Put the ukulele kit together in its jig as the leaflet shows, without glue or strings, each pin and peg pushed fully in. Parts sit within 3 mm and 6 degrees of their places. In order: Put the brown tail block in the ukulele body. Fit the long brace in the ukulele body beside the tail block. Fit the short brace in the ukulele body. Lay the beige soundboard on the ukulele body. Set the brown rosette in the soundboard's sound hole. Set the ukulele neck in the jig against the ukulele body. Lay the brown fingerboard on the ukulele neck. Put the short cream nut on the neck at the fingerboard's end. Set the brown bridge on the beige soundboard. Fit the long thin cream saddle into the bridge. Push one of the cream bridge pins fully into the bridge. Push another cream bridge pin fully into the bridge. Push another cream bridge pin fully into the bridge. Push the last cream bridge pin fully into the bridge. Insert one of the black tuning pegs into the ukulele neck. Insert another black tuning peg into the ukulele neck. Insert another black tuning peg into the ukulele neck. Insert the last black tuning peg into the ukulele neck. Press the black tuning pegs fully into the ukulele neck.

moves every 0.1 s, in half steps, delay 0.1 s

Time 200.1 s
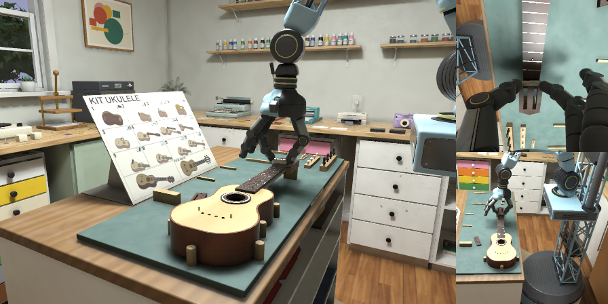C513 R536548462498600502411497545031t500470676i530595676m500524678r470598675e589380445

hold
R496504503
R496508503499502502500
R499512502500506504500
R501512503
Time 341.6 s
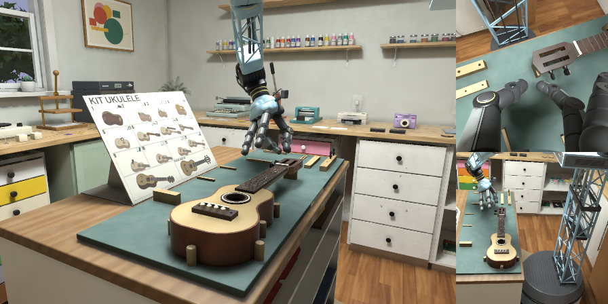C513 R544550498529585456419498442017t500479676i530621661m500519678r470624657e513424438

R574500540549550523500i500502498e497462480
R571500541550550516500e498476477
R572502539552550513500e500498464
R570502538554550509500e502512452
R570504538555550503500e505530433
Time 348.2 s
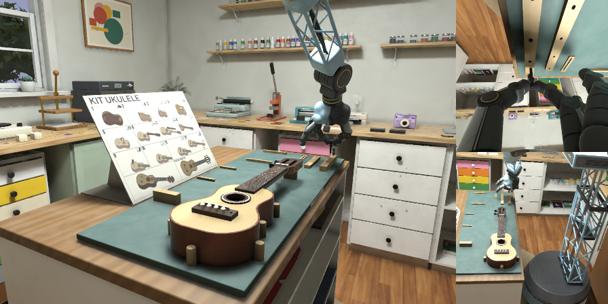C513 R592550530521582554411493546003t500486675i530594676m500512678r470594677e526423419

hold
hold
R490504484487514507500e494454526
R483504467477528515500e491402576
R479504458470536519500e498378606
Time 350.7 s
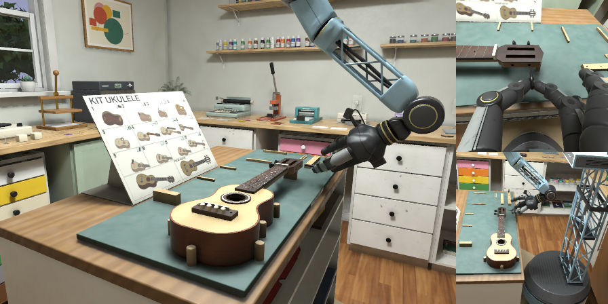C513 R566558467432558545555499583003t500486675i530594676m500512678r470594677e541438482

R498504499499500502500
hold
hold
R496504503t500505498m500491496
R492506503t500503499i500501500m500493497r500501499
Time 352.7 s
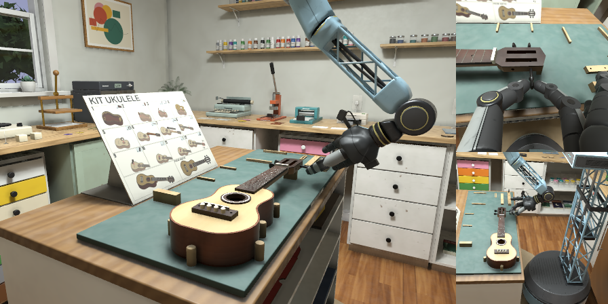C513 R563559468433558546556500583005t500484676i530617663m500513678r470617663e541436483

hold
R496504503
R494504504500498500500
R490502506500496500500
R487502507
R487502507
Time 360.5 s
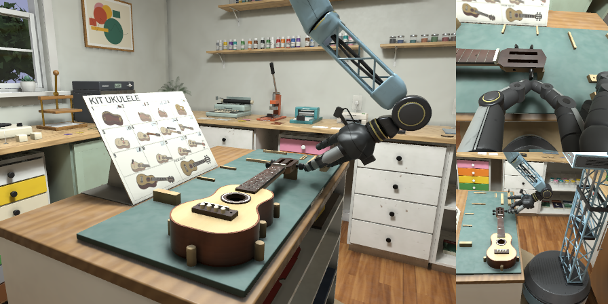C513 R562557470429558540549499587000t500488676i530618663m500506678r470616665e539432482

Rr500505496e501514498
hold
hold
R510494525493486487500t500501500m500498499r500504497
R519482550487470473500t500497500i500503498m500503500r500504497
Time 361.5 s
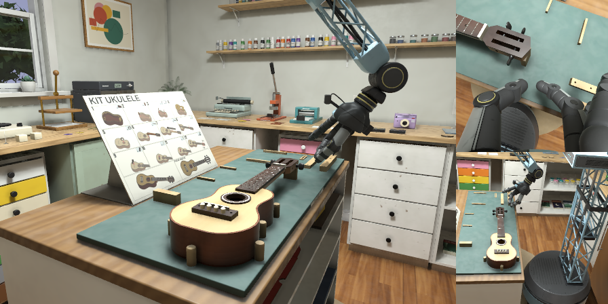C513 R571553486446584508512498599016t500479676i530624658m500519678r470620661e536406479

R533498582503450445500i500501499e487436451
R532498579509452446500i500503498e484456443
R532500579514452446500e480472434
R532500579519450449500i500502498e474494422
R531500576523450451500e470516409
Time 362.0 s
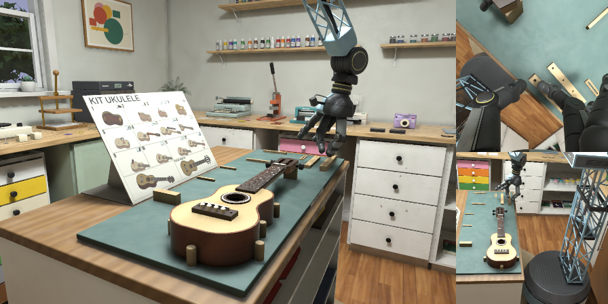C513 R581552506487599499467497594019t500478676i530625657m500520678r470621660e533393468

R532502574526450453500e467540396
R532504574532452455500e468570381
R533506573536450460500e473588376
R532506570539452464500
R530508565536456469500e490612383
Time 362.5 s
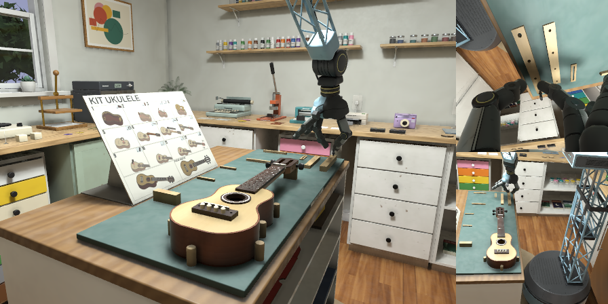C513 R591552526518595526429494570019t500478676i530625656m500520678r470621660e527404447

R527510558533462474500e501622388
R526514551530470481500e510626400
R521522542522478488500e515616422
R512524529514486494500
R505518516
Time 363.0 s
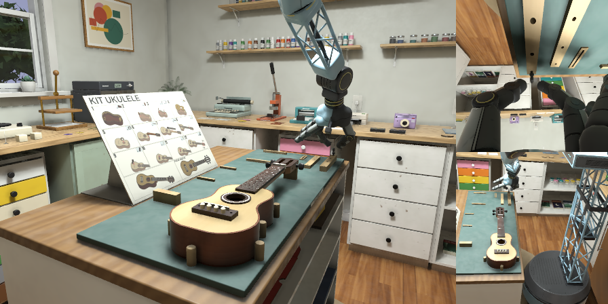C513 R597554539522583552412494547019t500478676i530625656m500520678r470621660e527429428

R501510507
hold
hold
R502512505
R504520511
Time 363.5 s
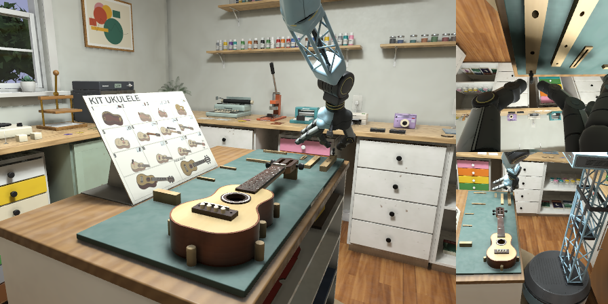C513 R598556541522581554411494545019t500478676i530625656m500520678r470621660e528435425

R504524513499500502500
R504520511499498502500
R504514506
hold
hold
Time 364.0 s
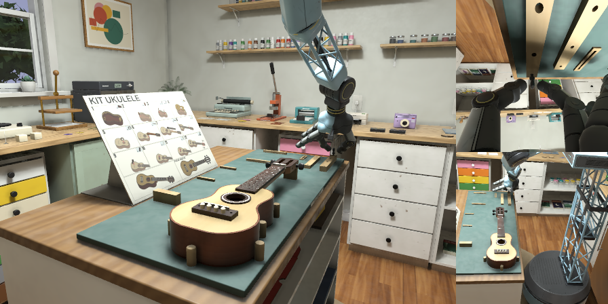C513 R599560543521582554411493545019t500478676i530625656m500520678r470621660e529440427

Rt500502500m500497500r500504497
Rt500505500m500494500
hold
Rt500505500m500494500
Rt500505500m500494500
Rt500505500m500494500
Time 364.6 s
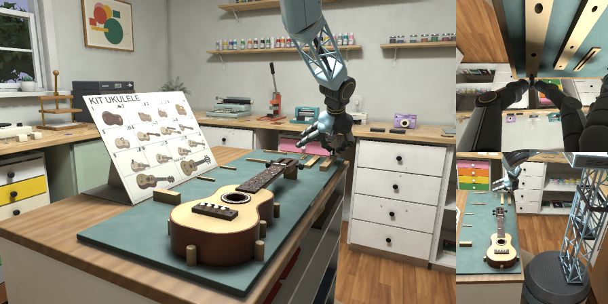C513 R599560543521582554411493545009t500482676i530625656m500515679r470624657e529440427

Rt500501500m500498499
Rt500503498i500498502m500494497r500498501
Rt500506497i500493506m500489495r500494505
Rt500508496m500487494r500493506
R497500501i500493506r500492506
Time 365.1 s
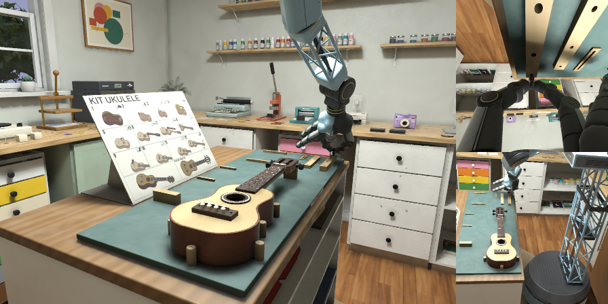C513 R599560543520582554411493545004t500484676i530623658m500512678r470622659e529440427

R497476501i500492506r500492506
R495448497497502501500i500492506r500492506e488454487
R486434475488512510500i500492506r500492505e485420499
R476438450478524520500i500492505r500492505e484398505
R467454432474532529500i500492505r500492505e487392512
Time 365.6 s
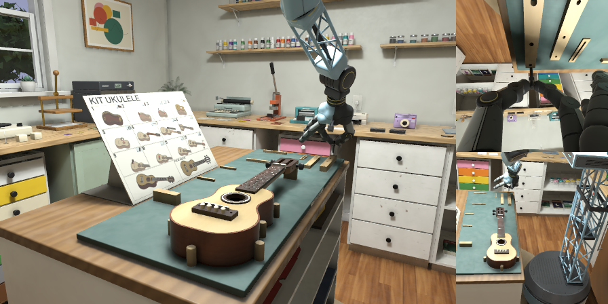C513 R598551541520584551412492547003t500485675i530612667m500511678r470611668e527430428

R465476419472536537500r500492505e494392538
R460492410472540542500i500494503r500492505e501396552
R460500406472542546500e503410555
R458504401475542550500i500495502r500496502e507440548
R458502398480542553500i500495502e506462537
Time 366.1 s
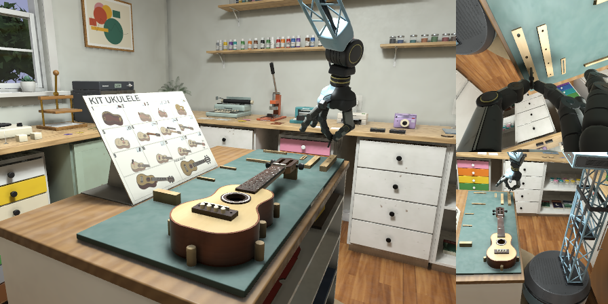C513 R589544519502596527436480575003t500485675i530602673m500511678r470599675e525404436

R458504398485542555500e503486529
R459504399492542556500i500496502r500499500e502512519
R458506401496540556500e496536503
R458508405502538553500r500498500e497554492
R462510411506536550500e496570482
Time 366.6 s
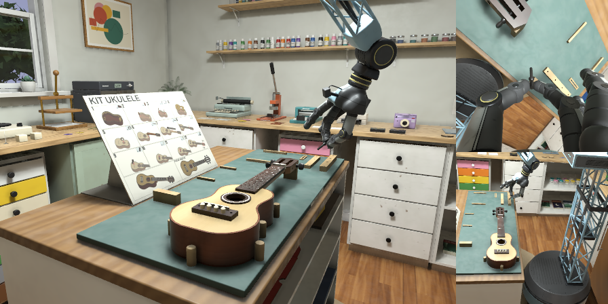C513 R578543492466591523480469593003t500485675i530596676m500511678r470596676e526401440

R466506416509532545500e496574473
R469504419511530544500e496574464
R470508422513530540500e500580442
R470516427515528537500e501580427
R471520429517528533500e506576431
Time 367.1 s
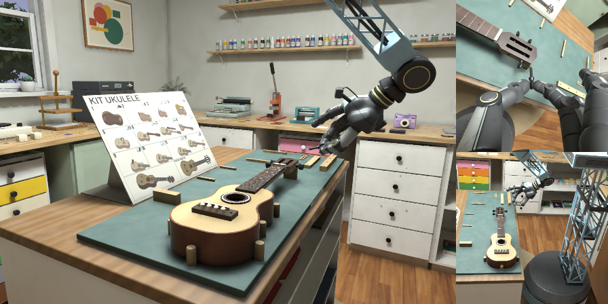C513 R569544471444571543521462590003t500485675i530595676m500511678r470595676e525413431

R472536441517524529500
R473566460514518521500
R471578481507512513500
R466564501
R470538510
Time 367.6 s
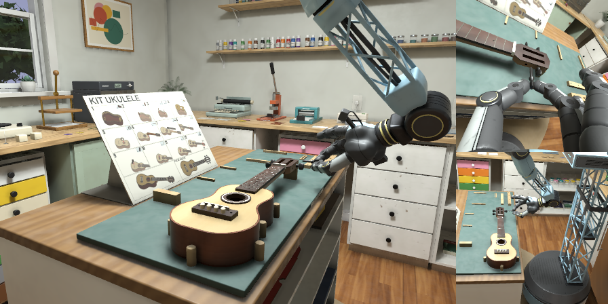C513 R562554459440552562546459579003t500485675i530595676m500511678r470595676e527430422

R484518510
hold
R500502500500500500500
hold
hold
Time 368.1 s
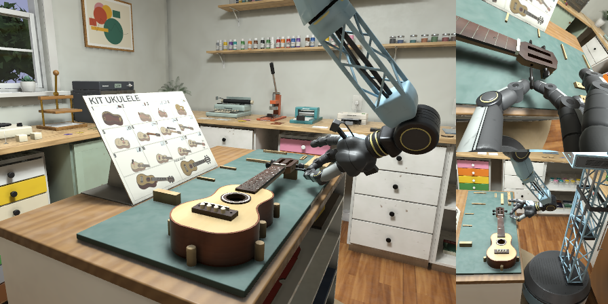C513 R559559460440551562546459579003t500485675i530595676m500511678r470595676e527432423

R496504503t500506498m500491496
R493504505t500504498i500501499m500493497r500501500
R489504508500502500500t500503499i500504498m500494498r500504499
R491504509502502501500i500508496m500495498r500507497
R492504507t500503499i500510495r500509495
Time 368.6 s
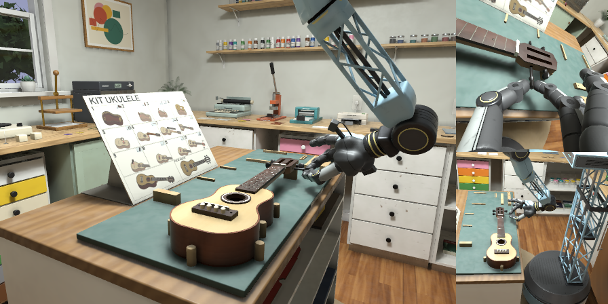C513 R558559461441551562547459578004t500485675i530597675m500512678r470598675e527432424

Rt500502500i500510494m500496499r500510494
R496504504i500509495r500510494
Ri500508495r500508495
R496506503i500507496r500507496
Ri500505496m500496498r500505497
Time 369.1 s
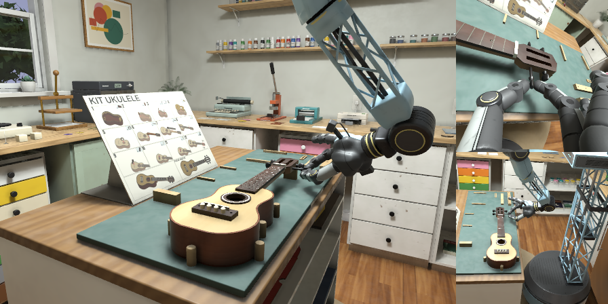C513 R557559462441550563547459578005t500484676i530611668m500512679r470611668e527432424

Ri500504497r500504497
R496502503i500503498m500497499r500502498
Ri500503498r500502498
R496502504
R496504503r500502499
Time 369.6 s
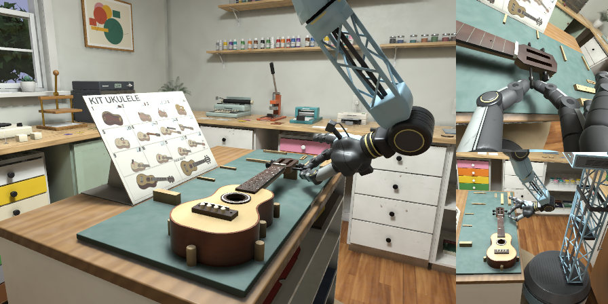C513 R556559462441550563547459578005t500484676i530616664m500513679r470616664e527432424

hold
hold
hold
R496502503
R492504503500502500500
R488504505
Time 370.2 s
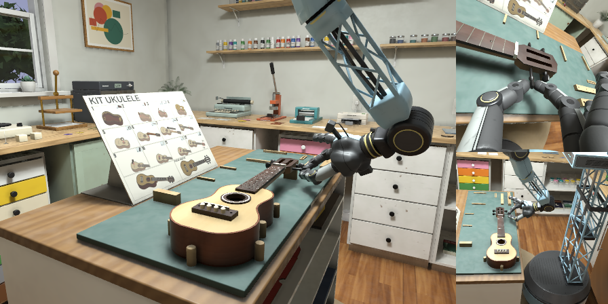C513 R556559462441550563547459578005t500484676i530617663m500513679r470617663e527432424

R488504505500502500500
R489504508
R490504506
R490504506
R491504504
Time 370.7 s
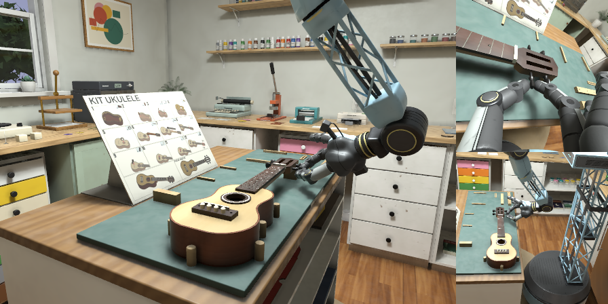C513 R554559463441550564548459577005t500484676i530617663m500513679r470617663e527430425

R491504504
R494502504
R494502504
R494504504
R494504504
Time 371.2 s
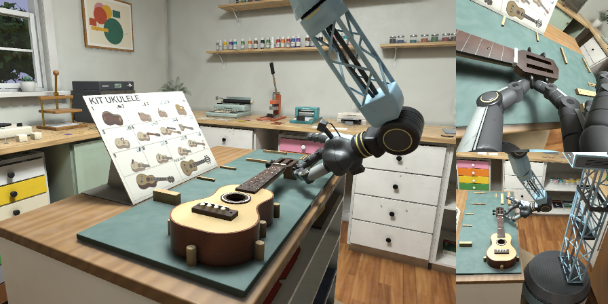C513 R552559464441550564548459577005t500484676i530617663m500513679r470617663e527429426

hold
R496502503
hold
hold
hold
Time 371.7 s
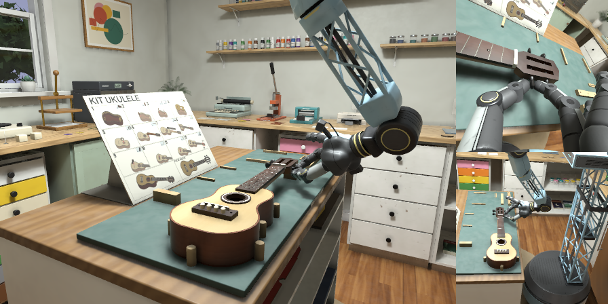C513 R551559464441550564548459577005t500484676i530617663m500513679r470617663e527428426

Rt500501499m500498499
Rt500501500m500499500
Rt500499500m500501500
Rt500499500
Rt500498500m500501500
Rt500498500m500502500
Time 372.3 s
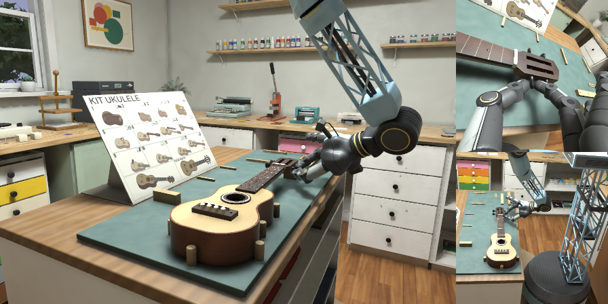C513 R551559464441550564548459577007t500483676i530617663m500514679r470617663e527428426

Rt500495500m500505500
Rt500494500i500504497m500507500r500503497
Rt500496499i500506495m500505499r500505496
Ri500506495r500506495
Ri500504496
